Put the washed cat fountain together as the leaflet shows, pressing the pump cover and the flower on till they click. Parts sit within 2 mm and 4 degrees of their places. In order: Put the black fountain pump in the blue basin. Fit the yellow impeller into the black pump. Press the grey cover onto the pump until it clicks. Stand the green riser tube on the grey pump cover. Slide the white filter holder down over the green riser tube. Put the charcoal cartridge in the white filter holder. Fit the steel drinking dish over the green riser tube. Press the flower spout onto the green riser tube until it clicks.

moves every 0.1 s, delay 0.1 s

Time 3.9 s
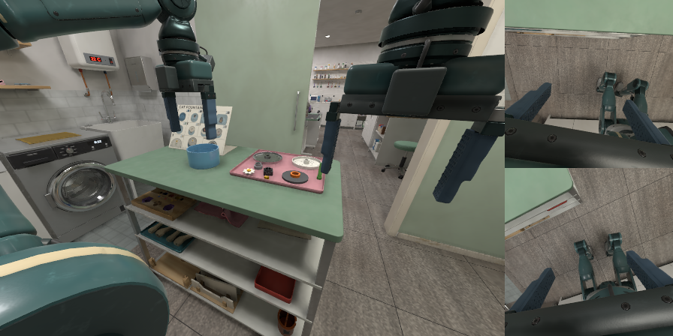C525 R537529301500600501582501442110e577487239 L465523344500600500582501442110e411490296 E535524

hold
R500498500 L500498500
R500493500e500493500 L500493500e500493500
R500485500e500484500 L500485500e500485500
R500479500e500479500 L500479500e500479500
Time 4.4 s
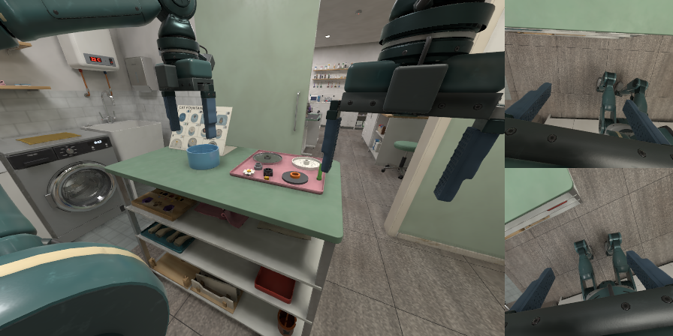C525 R537528301500600501582501442110e577487239 L465523344500600500582501442110e412490296 E535524

R500475500e499479500 L500475500e502478500
R500475500e499479500 L500475500e502478500
R500478500e500479500 L500478500e501479500
R500480500e500479500 L500480500e500479500
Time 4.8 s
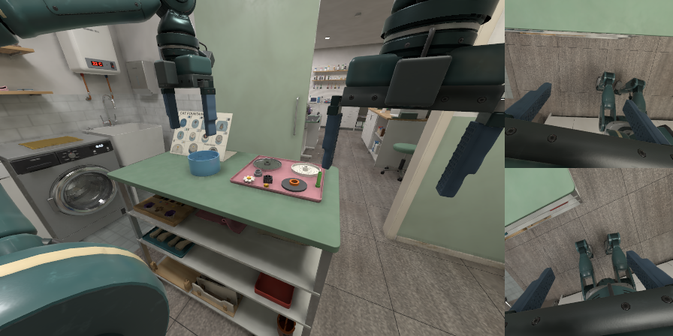C525 R537527301500600501582501442110e577487239 L465521344500600500582501442110e412490296 E535524

R500481500e500480500 L500481500e500480500
R500480500e500480500 L500480500e500480500
R500480500e500480500 L500480500e499480500
R500480500e500480500 L500480500e500480500
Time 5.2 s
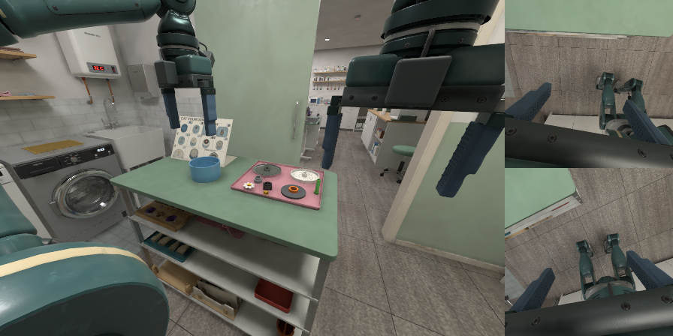C525 R537527301500600501582501442110e577487239 L465521344500600500582501442110e412490296 E535524

R500481500e500480500 L500481500e500480500
R500482500e501480500 L500482500e499480500
R500485500e502480500 L500485500e497481501
R500492500e502487500 L500492500e498488501
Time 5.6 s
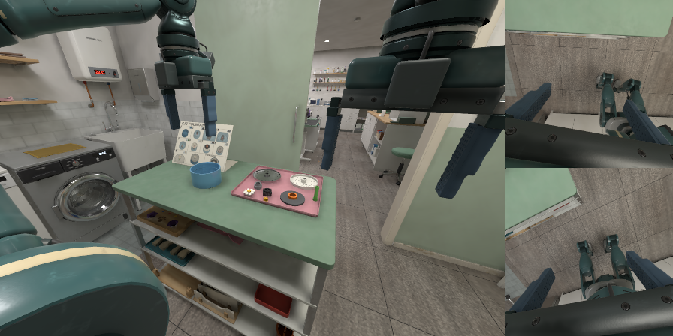C525 R537528301500600501582501442110e577487239 L465523344499600500582501442110e412490296 E535524

hold
hold
hold
hold
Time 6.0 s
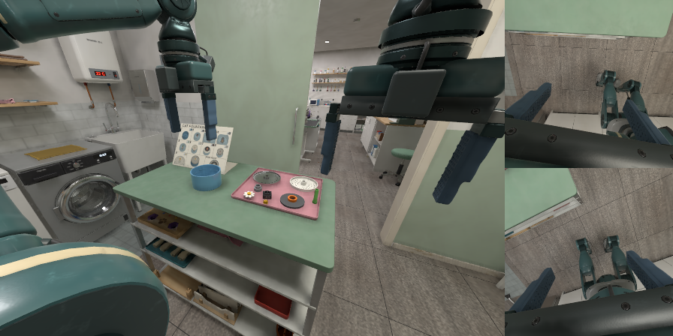C525 R537529301500600501582501442110e578487239 L465523344500600500582501442110e411491296 E535524

hold
B503502496
B510507484
B521514468
B531520453
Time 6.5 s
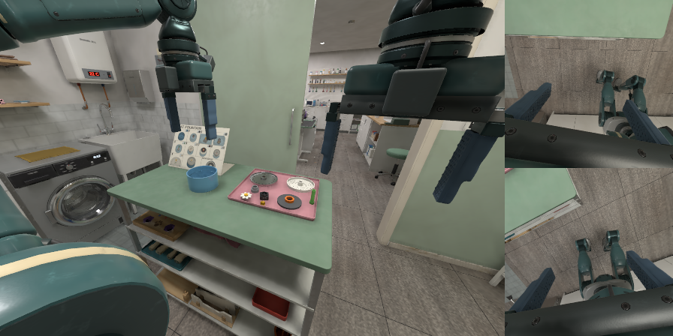C525 R537528301500600501582501442110e578487239 L465523344500600501582501442110e412491297 E535524

B539524442
B544527434
B546528431
B546528430
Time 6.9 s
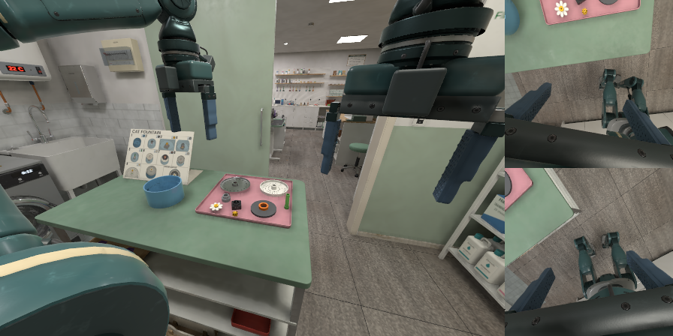C525 R537529301500600501582501442110e578487239 L465523344499600500582501442110e412490297 E535524

B543527435
B538524442
B531519453
B521514467
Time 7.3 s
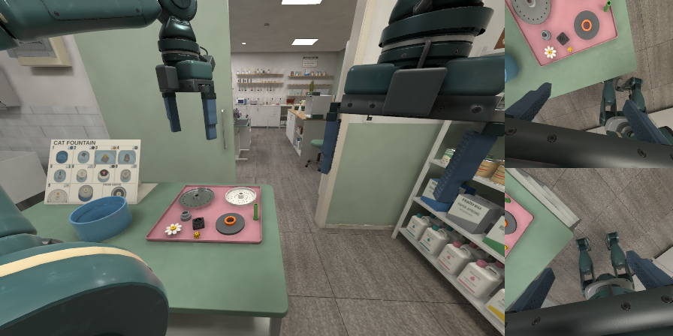C525 R537529301500600501582501442110e578487238 L465523343499600500582500442110e412490296 E535525

B511508482
hold
hold
hold
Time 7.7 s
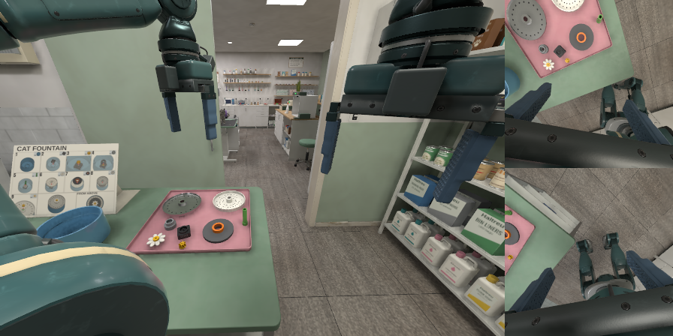C525 R537529301500600501582501442110e578487239 L465523344499600500582501442110e412490297 E535524

hold
hold
hold
hold
E508500
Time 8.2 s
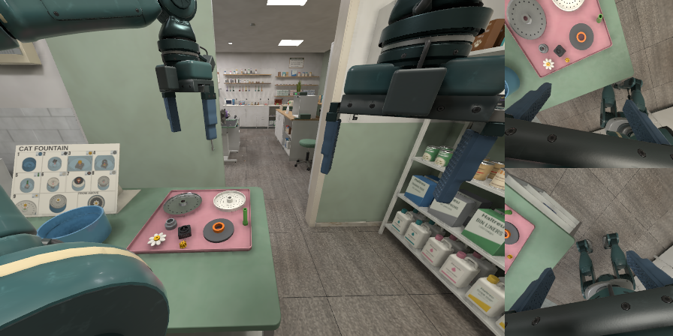C525 R537529301500600501582501442110e577487239 L465523344500600500582501442110e411490296 E535524

E531500
E557500
E572500
E565500
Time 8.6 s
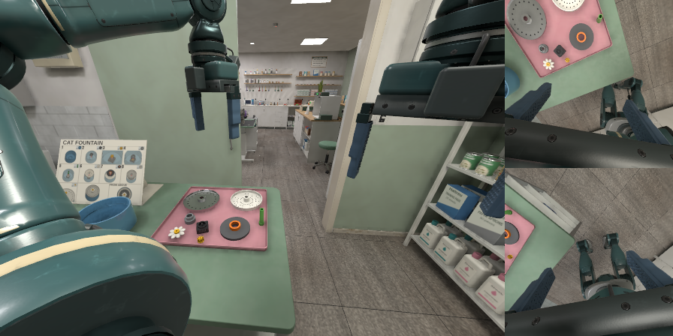C525 R550529293500600501570501428110e578487224 L487523348500600500570501428110e425490311 E546524

hold
hold
hold
hold
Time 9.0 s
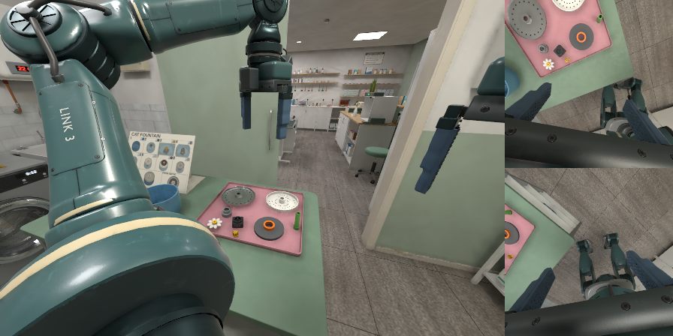C525 R558529285500600501559501419110e576487213 L504523348500600500559501419110e437490321 E554524

hold
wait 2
L497512504500497500460
L494525508500494500460
L491537513500492500460
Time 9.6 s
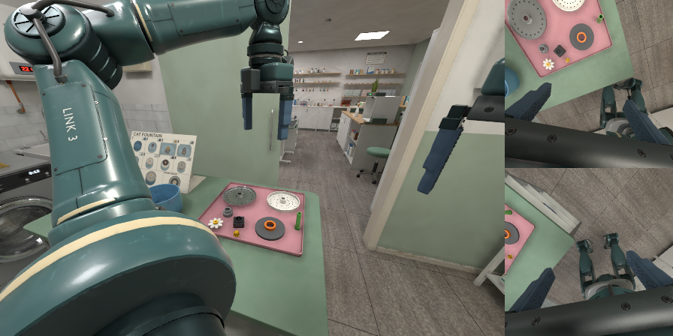C525 R558529285500600501559501419110e576487213 L503527349500600500561501421104e435493322 E554524

L490544515500490500460
L489547516500489500460
L489547516500489500460e488517509
L489548516500489500468e489517508
